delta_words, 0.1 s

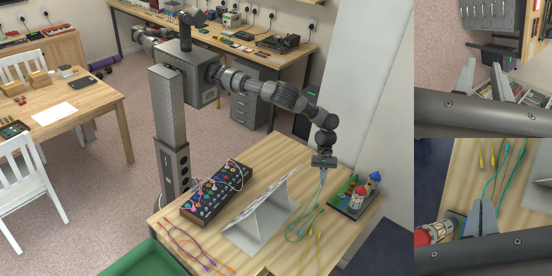R 523 1094 1050, -2 88 -48, -94 14 30, 2. L -116 1029 2374, 50 70 51, 70 -67 24, 25. Base. Camera 2115, -1 62 79, 100 2 0

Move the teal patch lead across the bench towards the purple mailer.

R right 6 up 48 away 7 tipnear 4 tipright 4 close 2 L right 0 B500500500
